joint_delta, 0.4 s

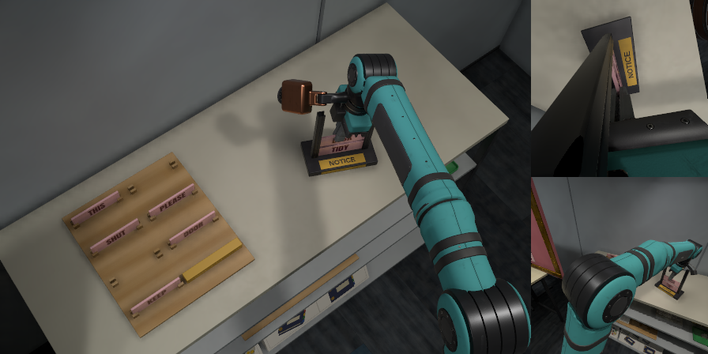R joints 33 15 88 11 77 -92, 710 -367 901, 11 16 -98, -83 55 0, 4. Camera 281 356 2244, 31 -35 -89, -72 -70 2

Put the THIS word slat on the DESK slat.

R500502507501492498526
